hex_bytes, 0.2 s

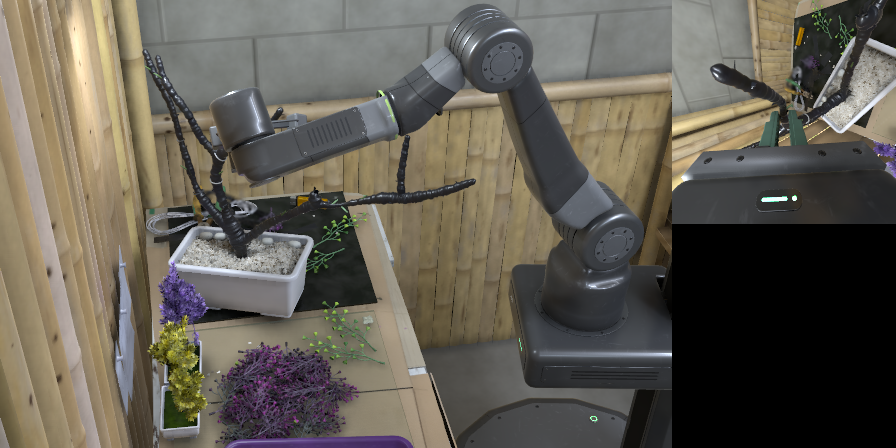R -161 816 1335, -12 65 75, 20 75 -63, 13. Base. Camera 1906, 0 59 81, 100 0 0

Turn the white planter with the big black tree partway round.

7EC8197F5805853855FFF800800800
